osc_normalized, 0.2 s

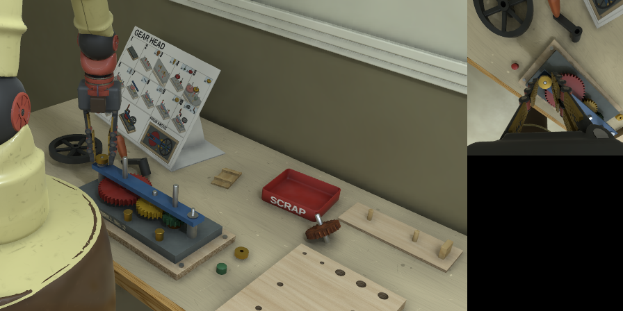R 482 216 123, 1 0 -100, 61 -80 0, 30. Base. Camera -412 -665 823, 76 44 -48, 54 -84 8

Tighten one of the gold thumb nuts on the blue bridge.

[0.000, 0.000, 0.000, -0.010, -0.001, 0.064, 0.32, 0.000, 0.000, 0.000]
